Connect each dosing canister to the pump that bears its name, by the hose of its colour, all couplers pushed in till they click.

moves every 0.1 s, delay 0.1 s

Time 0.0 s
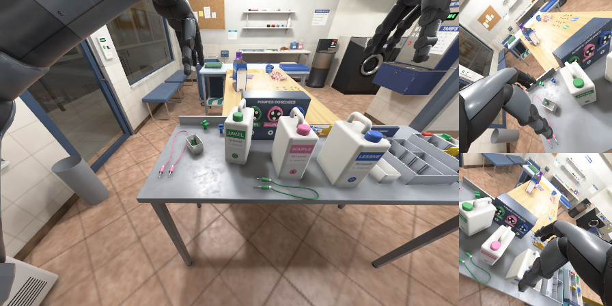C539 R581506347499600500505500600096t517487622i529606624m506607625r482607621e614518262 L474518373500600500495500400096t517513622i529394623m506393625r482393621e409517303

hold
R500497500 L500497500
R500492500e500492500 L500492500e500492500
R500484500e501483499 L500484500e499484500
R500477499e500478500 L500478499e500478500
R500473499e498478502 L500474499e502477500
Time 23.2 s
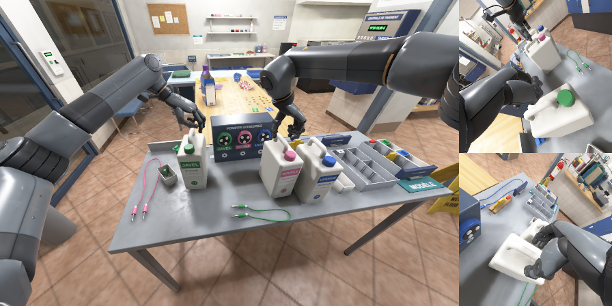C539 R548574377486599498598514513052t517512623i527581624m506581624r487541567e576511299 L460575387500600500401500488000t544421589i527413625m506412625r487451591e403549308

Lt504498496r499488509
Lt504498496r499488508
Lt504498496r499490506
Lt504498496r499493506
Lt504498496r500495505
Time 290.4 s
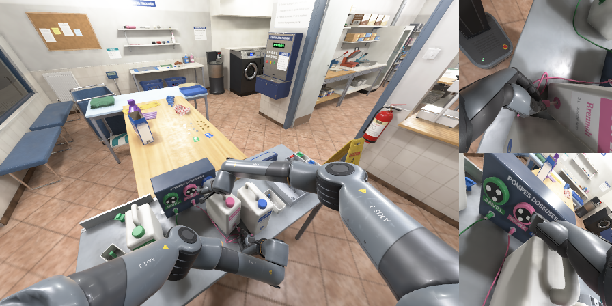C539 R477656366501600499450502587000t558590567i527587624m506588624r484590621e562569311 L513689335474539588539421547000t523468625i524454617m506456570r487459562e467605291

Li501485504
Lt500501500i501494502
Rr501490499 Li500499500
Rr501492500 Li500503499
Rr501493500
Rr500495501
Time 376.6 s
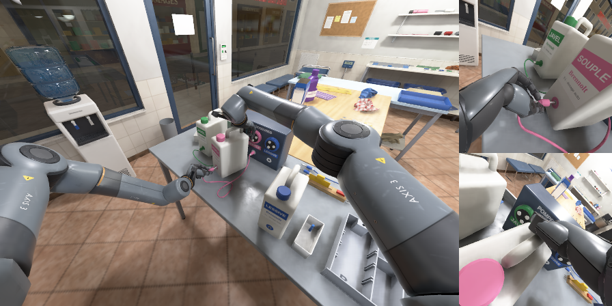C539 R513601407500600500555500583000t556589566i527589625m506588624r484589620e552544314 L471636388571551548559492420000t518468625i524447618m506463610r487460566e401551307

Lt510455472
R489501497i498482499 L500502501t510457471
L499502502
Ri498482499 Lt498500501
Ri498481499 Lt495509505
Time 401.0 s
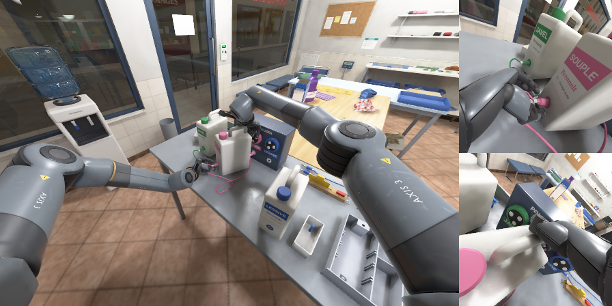C539 R520601410500600500553500584000t557589567i526577626m506585622r484589620e555544314 L478636397576551540551492414034t518479624i526428624m506428624r487460566e407554311

R506485503m500512501 L499488500
R508473505m500511501 L497480499
R507465504m500507502 L496474498
R506458502m500498503 L494471497
R504453502m500495502 L491470495
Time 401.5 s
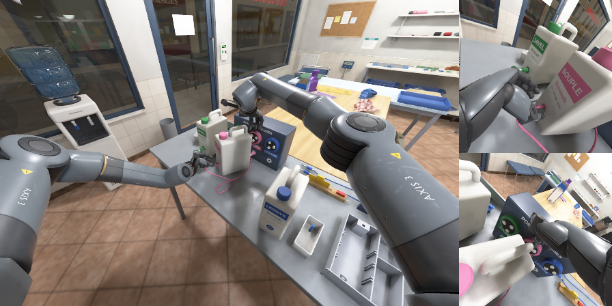C539 R522588412500600500553500585000t556589567i525568625m506596625r484589620e556540314 L476626397576551540551492414034t518479624i526428624m506428624r487460566e404548309

R502456501 L491472495
R501463500 L492477496
R500476500 L494486497
R500490500 L498494499
hold
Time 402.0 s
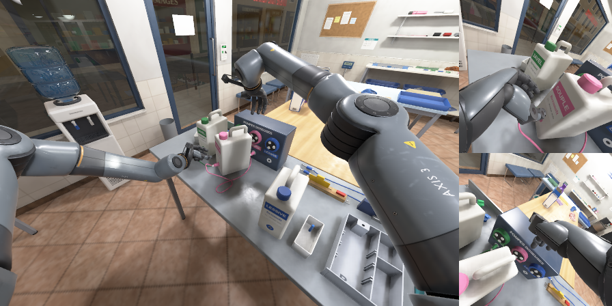C539 R523569412500600500553500585000t556589567i525568625m506589627r484589620e553531313 L472614395576551540551492414034t518479624i526428624m506428624r487460566e399538304

hold
hold
hold
hold
L499499499
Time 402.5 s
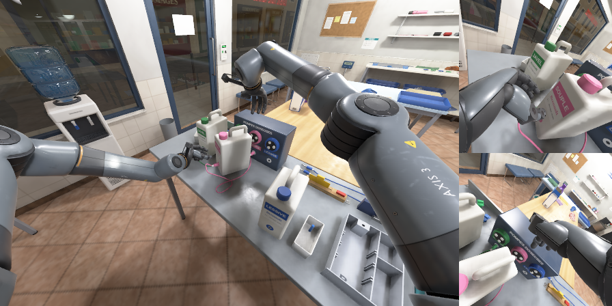C539 R523569412500600500553500585000t556589567i525568625m506589627r484589620e552531312 L472614395576551540551492414034t518479624i526428624m506428624r487460566e399538304

hold
hold
hold
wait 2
Re496493498
hold
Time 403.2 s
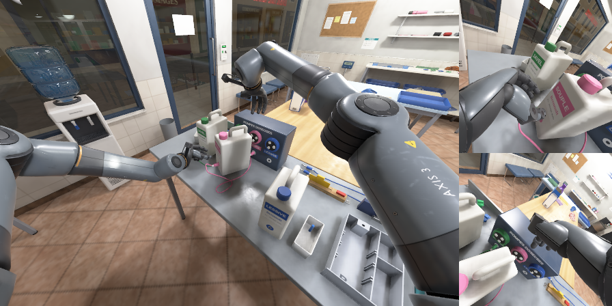C539 R523569412500600500553500585000t556589567i525568625m506589627r484589620e552530312 L472614395576551540551492414034t518479624i526428624m506428624r487460566e398538304

Re496492498
R500500500e494490498
Re495492498
Re496493498
R500500499
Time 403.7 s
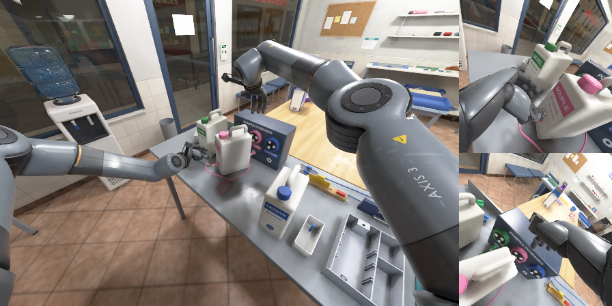C539 R523569412500600500553500585000t557589567i525568625m506589627r484589620e549525311 L472614395576551540551492414034t518479624i526428624m506428624r487460566e398538304

Re496492498
hold
hold
hold
R501500500
hold
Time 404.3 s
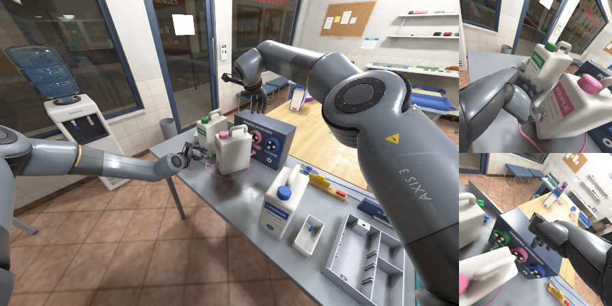C539 R523569412500600500553500585000t556589567i525568625m506589627r484589620e549523310 L472614395576551540551492414034t518479624i526428624m506428624r487460566e398538304

hold
Rt504498502i500503501m500498500
Rt519484516i501513502m500483494r501490499
Rt519459537i502526502m500464478r502470488
Rt496432550i503531498m500461460r503455465
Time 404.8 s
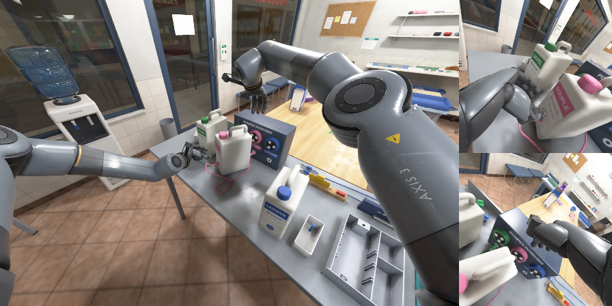C539 R523569412500600500553500585000t568582575i526576627m506578623r484582620e549523310 L472614395576551540551492414034t518479624i526428624m506428624r487460566e398538304

Rt451417541i502523496m500474457r502464452
Rt444438522r501483461
Rt461463503r500497480
Rm500499496r500500493
Rt492494498
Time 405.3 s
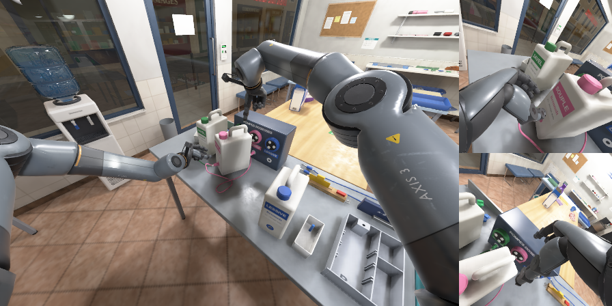C539 R523569412500600500553500585065t523490623i528601625m506544576r487540568e549523310 L472614395576551540551492414034t518479624i526428624m506428624r487460566e398538304

Rt494501500i500501500
R510501499500501501500t496508502i500496500
R523502497501503502500t499511502i499490500
R537502495502504504500t500510501i499490500
R548503494502505506500t500511499i499491499e540484489
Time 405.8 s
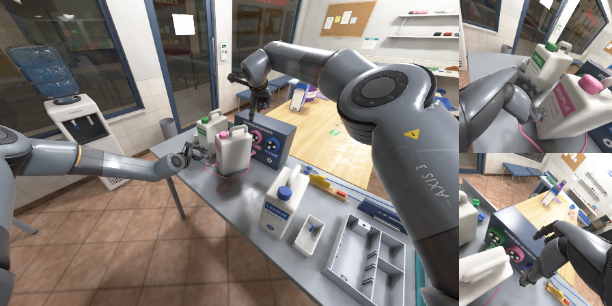C539 R530569411498600501555500583055t517496624i528593626m506544575r487540567e554521309 L472614395576551540551492414034t518479624i526428624m506428624r487460566e399538303

R556505492501506506500t499509499i499490499
R560507490501506507500t500510500i499490500
R562510488502506507500t500512500i499488500
R562514487502506507500t500512500i499488500
R560519488502506508500t500510500i499488500
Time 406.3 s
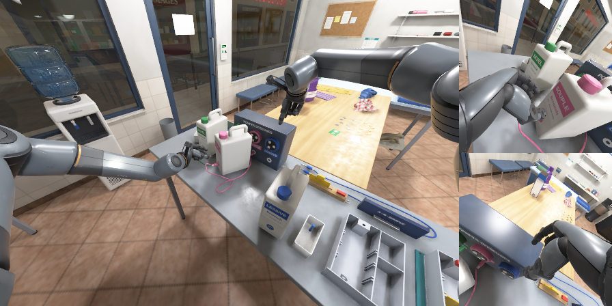C539 R564574406484599507565505576028t517514624i526575625m506544575r487540567e583515299 L472614395576551540551492414034t518479624i526428624m506428624r487460566e398538303

R558526488502505510500t500508500i500495500
R552535489503504510500t500507500i500496500e536515482
R547543489504504511500t500503499i499493498e531518484
R541548488504504511500t500499500i500499500e529524485
R537551487505505511500t500503500i500501500e527527484
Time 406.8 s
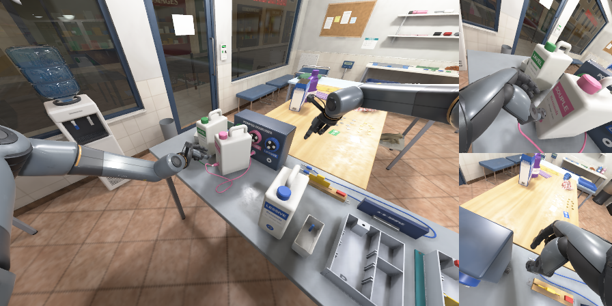C539 R590592400468594514569513571015t517523623i525565624m506544575r487540567e599522291 L472614395576551540551492414034t518479624i526428624m506428624r487460566e398538304

R533552486506506511500t501512498i499490497m500500499r500500499e523527485
R532553485506507510500t499500500i500501500e520528486
R527549487506507509500t500502500i500499500m500501500r500500501e515526489
R521543489505506507500t500497501i501506502m500500501r500500501e511525492
R513535492503504504500i500503501
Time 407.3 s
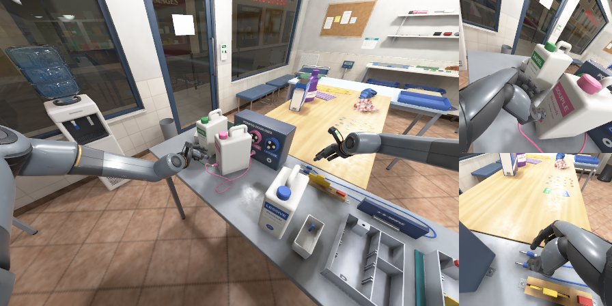C539 R606619394454584528574519565011t517526623i525564624m506544574r487540567e610537283 L472614395576551540551492414034t518479624i526428624m506428624r487460566e398538304

R507527496502502502500
R502516498t500499500
R500506499
R499501500
R500500500 L500500499
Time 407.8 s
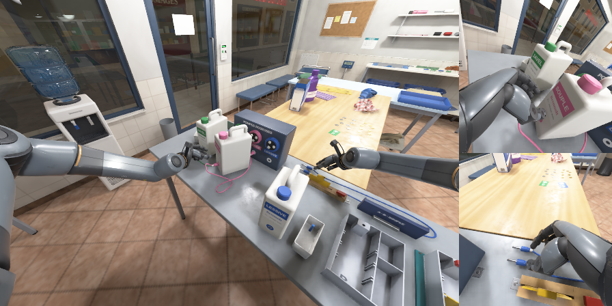C539 R609629392452582531575520563013t517525623i525567625m506544575r487540567e612546282 L472614395576551540551492414034t518479624i526428624m506428624r487460566e398538304

hold
hold
R495506502501501500500
R489512505502502500500
R486516507502502500500
R487518507
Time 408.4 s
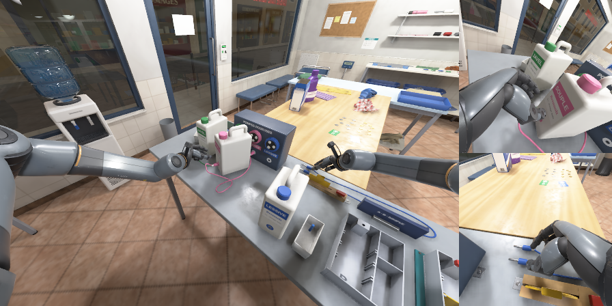C539 R607632393453582533576519562013t517525623i525567625m506544575r487540567e611546284 L472614395576551540551492414034t518479624i526428624m506428624r487460566e398538304

R490518505501501500500
R494517502501501500500
R497513501
R499509500
R499504500
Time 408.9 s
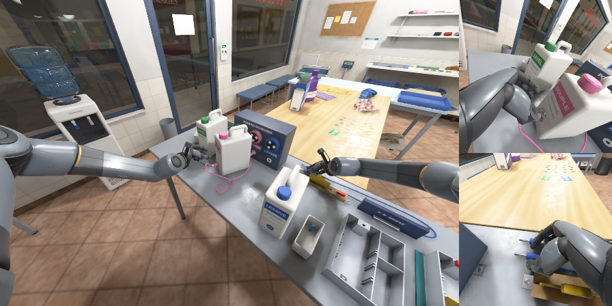C539 R602641396453581535577518561013t517525623i525567625m506544575r487540567e607551289 L472614395576551540551492414034t518479624i526428624m506428624r487460566e398538304

hold
R500503500i500502500
hold
hold
Ri500504501
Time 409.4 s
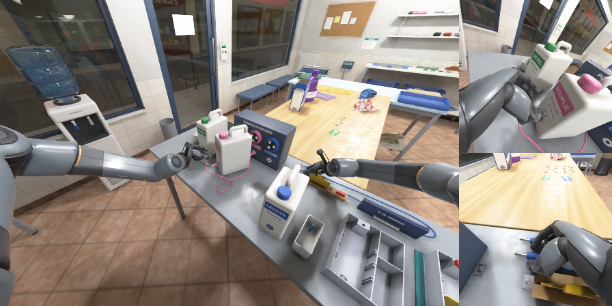C539 R602642396453581536577517561012t517525623i525565624m506544575r487540567e607552290 L472614395576551540551492414034t518479624i526428624m506428624r487460566e398538304

Rt500502500i500500501
Rt500505500i500497500
Ri500496500
Rt500504500i500495500
Rt500504500
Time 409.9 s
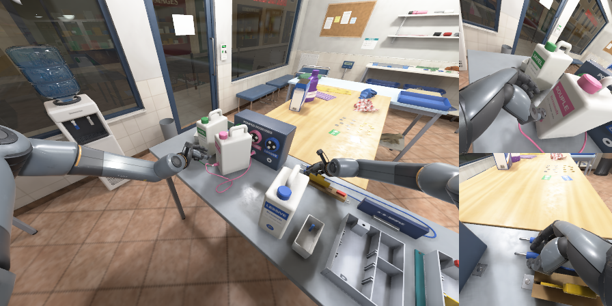C539 R602642396453581536577517561007t517530623i525562625m506544575r487540567e607552290 L472614395576551540551492414034t518479624i526428624m506428624r487460566e398538304

Ri500496500
Rt500499500
Rt500503499i500495498m500500499r500500499
Rt500509497i499491496m500500497r500500497
Rt501512497i499491497
